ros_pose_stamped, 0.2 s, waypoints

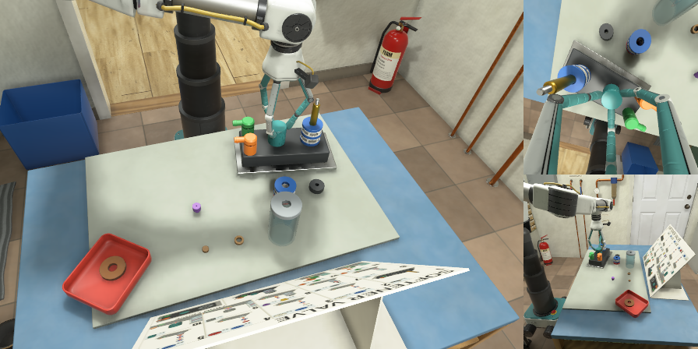R 457 104 905, 0 0 -100, -18 -98 0, 35, tips 0 -24 198, 24 12 199, -17 11 198. Base. Camera 1054 -147 1484, -61 23 -76, 30 95 5
pose: {position: {x: 0.4569, y: 0.1044, z: 0.9052}, orientation: {x: 0.996, y: -0.092, z: 0.001, w: 0.002}}
gripper: {position: 0.0346}
thumb: {thumb_x: 0.0000, thumb_y: -0.0238, thumb_z: 0.1984}
index: {index_x: 0.0238, index_y: 0.0123, index_z: 0.1992}
middle: {middle_x: -0.0171, middle_y: 0.0113, middle_z: 0.1982}
base: {forward: 0.0000, left: 0.0000, turn_left: 0.000}

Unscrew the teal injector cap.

pose: {position: {x: 0.4575, y: 0.1021, z: 0.9054}, orientation: {x: 0.980, y: 0.198, z: 0.001, w: 0.001}}
gripper: {position: 0.0198}
thumb: {thumb_x: 0.0000, thumb_y: -0.0100, thumb_z: 0.1944}
index: {index_x: 0.0031, index_y: -0.0021, index_z: 0.1921}
middle: {middle_x: -0.0019, middle_y: 0.0065, middle_z: 0.1932}
base: {forward: 0.0001, left: 0.0000, turn_left: 0.000}
